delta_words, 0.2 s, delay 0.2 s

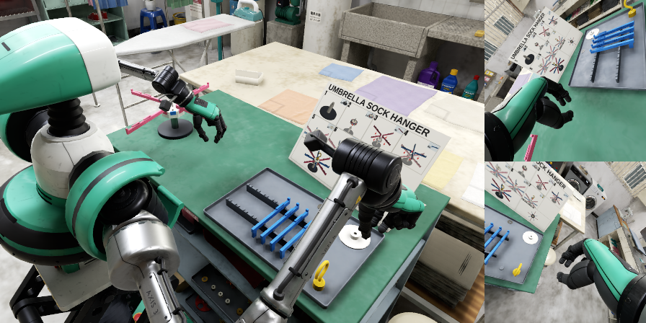R 227 445 394, 0 100 0, 82 0 57, 17, tips 15 31 125, 24 63 126, 6 63 126, -10 40 66, -21 39 60. L -98 573 876, 9 100 3, -99 9 7, 17, tips 15 -31 124, 24 -63 125, 6 -63 125, -10 -40 66, -22 -39 60. Base. Camera 1578, 0 61 80, 100 0 0

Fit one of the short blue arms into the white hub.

R right 0 tipaway 0 open 1t500500500r500500500l500500500 L right 70 down 13 near 95 tipnear 1 cw 17 tipright 1 close 1t500499500i500501500m500501500l500500500 B500500500
